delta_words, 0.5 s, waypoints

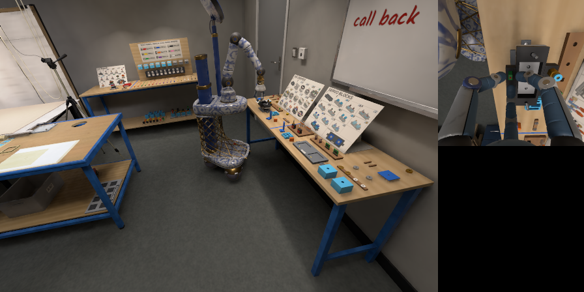R 325 580 1669, 0 100 3, 93 1 -37, 20, tips 0 -18 146, 16 9 147, -15 9 147. Base. Camera 1392, -5 53 85, 100 9 0

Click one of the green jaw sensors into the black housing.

R left 3 up 1 away 19 tipnear 1 tipright 1 open 1t500499500i500500500m501499499 B500500500
